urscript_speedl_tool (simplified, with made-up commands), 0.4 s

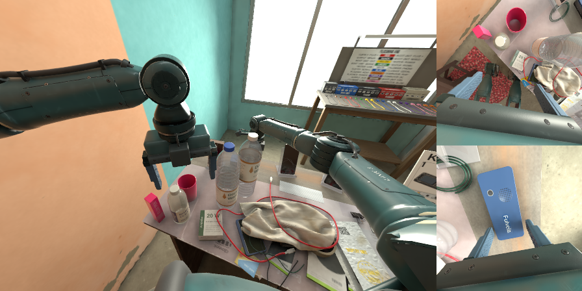R 168 494 557, -1 100 1, 28 -1 96, 68. L -74 256 227, 0 100 0, 97 0 24, 110. Base. Head -14 36. Camera 531, 0 59 81, 100 0 0

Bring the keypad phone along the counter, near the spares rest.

right: speedl(in_tool([0.000, 0.000, -0.002, 0.00, 0.00, 0.00]), a=5)
right: rq_move(151)
left: speedl(in_tool([0.000, 0.000, 0.000, 0.00, 0.00, 0.00]), a=5)
left: rq_move(0)
set_base([0.000, 0.000, 0.000])
set_head([0.00, 0.00])
